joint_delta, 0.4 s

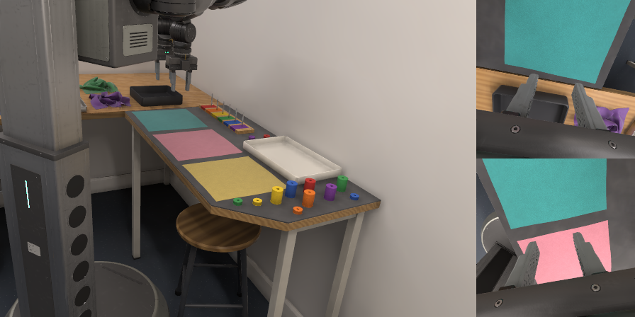R joints 93 -2 -113 81 -68 7 120, 520 -11 164, -1 0 -100, 81 -59 -1, 47. L joints 93 6 -118 61 -66 16 21, 629 137 163, 0 0 -100, -80 59 0, 47. Torso joints 800. Base. Camera -811 -837 563, 85 35 -40, 42 -90 10

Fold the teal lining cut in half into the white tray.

R505501500501499504500500 L502500504499496500498500 T458 B500500500
